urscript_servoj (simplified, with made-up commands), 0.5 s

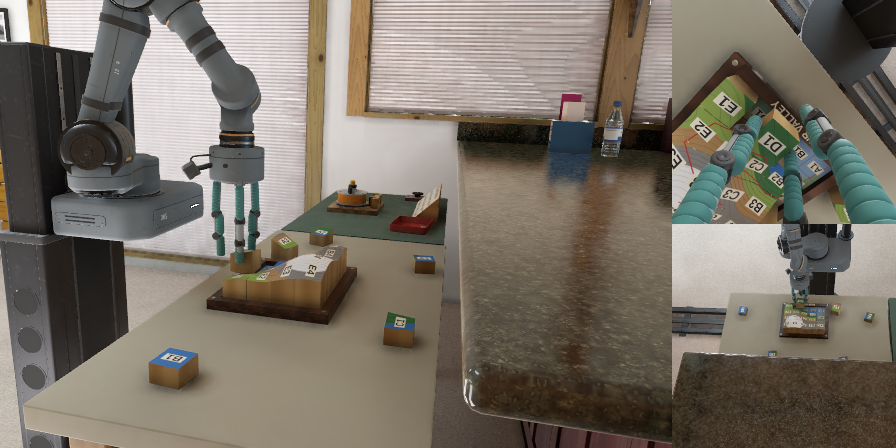R joints 71 -90 9 135 -11 42 -83, 341 -72 80, 0 0 -100, -100 0 0, 52. Torso joints 674. Base. Camera 726 -951 361, -21 95 -23, 97 22 4
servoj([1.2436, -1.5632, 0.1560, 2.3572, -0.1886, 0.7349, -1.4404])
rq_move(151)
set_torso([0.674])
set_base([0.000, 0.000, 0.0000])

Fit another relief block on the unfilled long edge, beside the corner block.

servoj([1.2352, -1.5451, 0.2058, 2.3412, -0.1778, 0.6944, -1.4381])
rq_move(228)
